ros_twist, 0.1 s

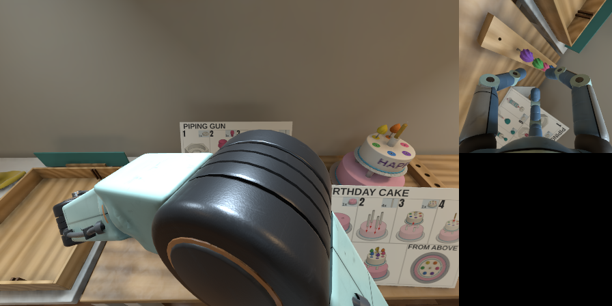R 416 485 949, 65 16 -74, 75 1 66, 37, tips 0 -26 147, 23 14 146, -23 13 146. Base. Head -6 42. Camera 60 202 1446, 74 -7 -67, -10 -100 0

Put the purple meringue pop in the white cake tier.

twist: {linear: {x: 0.001, y: 0.007, z: -0.006}, angular: {x: 0.00, y: 0.00, z: 0.00}}
gripper: {position: 0.037}
thumb: {thumb_x: 0.000, thumb_y: 0.000, thumb_z: 0.000}
index: {index_x: 0.000, index_y: 0.000, index_z: 0.000}
middle: {middle_x: 0.000, middle_y: 0.000, middle_z: 0.000}
cmd_vel: {linear: {x: 0.000, y: 0.000}, angular: {z: 0.00}}
head: {pan: 0.00, tilt: 0.00}
